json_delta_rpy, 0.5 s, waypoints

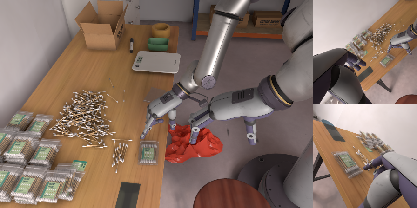R 636 -12 20, 18 11 -98, 86 47 21, 72, tips 17 -12 136, 28 115 137, 6 37 99, -11 31 88. L 471 201 259, 0 0 -100, -98 20 0, 106, tips 17 12 136, 28 -115 137, 5 -116 138, -18 -116 134. Camera 593 577 695, 6 -73 -68, -100 -6 -1

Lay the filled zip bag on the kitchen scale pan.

{"right": {"position": {"x": 1.0, "y": 2.9, "z": -17.3}, "rotation": {"roll": 0.0, "pitch": -0.1, "yaw": 0.0}, "thumb": {"thumb_x": -0.2, "thumb_y": 0.3, "thumb_z": 0.1}, "index": {"index_x": 0.0, "index_y": -0.1, "index_z": 0.0}, "middle": {"middle_x": 0.0, "middle_y": 0.2, "middle_z": 0.4}, "ring": {"ring_x": -0.3, "ring_y": 0.3, "ring_z": -0.2}}}
